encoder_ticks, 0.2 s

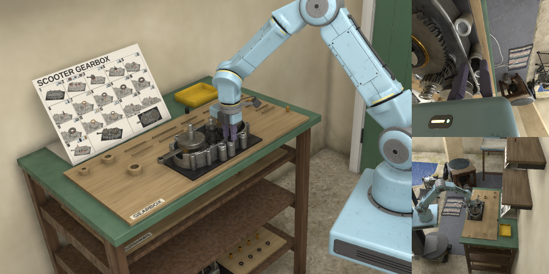R joints 17 36 26 104 -35 52 -68, 560 17 91, -1 0 -100, -96 27 1, 22. Torso joints 490. Camera -102 1148 847, 48 -72 -50, -85 -52 -8
2237,2458,2344,3235,1650,2644,1280,22,490

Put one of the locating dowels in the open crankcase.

2256,2427,2357,3222,1657,2694,1239,25,490
